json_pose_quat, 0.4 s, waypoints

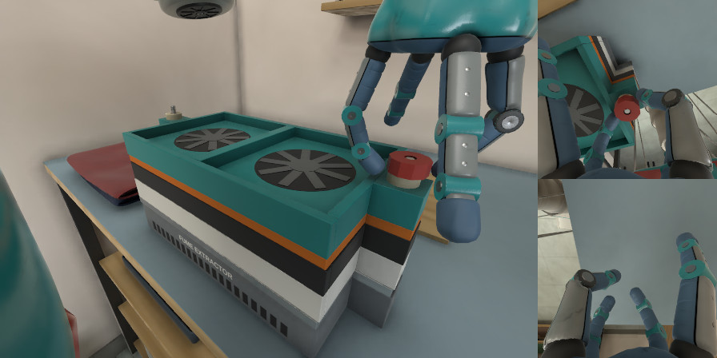R 398 -115 229, 0 0 -100, 80 -61 0, 20, tips 0 -20 123, 75 0 122, 0 14 124, -32 0 123. L 338 122 169, 1 -1 -100, 52 -85 1, 33, tips 0 23 123, 96 0 109, 0 -23 123, -90 0 114. Base. Head 47 27. Camera 140 67 243, 61 65 -45, 73 -68 0
{"right": {"position": [0.398, -0.115, 0.229], "rotation": [0.000, -0.896, -0.444, -0.002], "gripper": 0.020, "thumb": [0.000, -0.020, 0.123], "index": [0.075, 0.000, 0.122], "middle": [0.000, 0.014, 0.124], "ring": [-0.032, 0.000, 0.123]}, "left": {"position": [0.338, 0.122, 0.169], "rotation": [0.006, 0.962, 0.273, 0.002], "gripper": 0.033, "thumb": [0.000, 0.023, 0.123], "index": [0.096, 0.000, 0.109], "middle": [0.000, -0.023, 0.123], "ring": [-0.090, 0.000, 0.114]}, "base": [0.000, 0.000, 0.000], "head": [0.820, 0.470]}

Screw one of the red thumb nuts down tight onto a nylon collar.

{"right": {"gripper": 0.021, "middle": [0.000, 0.014, 0.123]}, "left": {"position": [0.339, 0.122, 0.168], "rotation": [0.006, 0.962, 0.272, 0.002], "gripper": 0.023, "thumb": [0.000, 0.018, 0.123], "middle": [0.000, -0.017, 0.123], "ring": [-0.096, 0.000, 0.109]}, "base": [0.000, 0.000, 0.001], "head": [0.817, 0.471]}
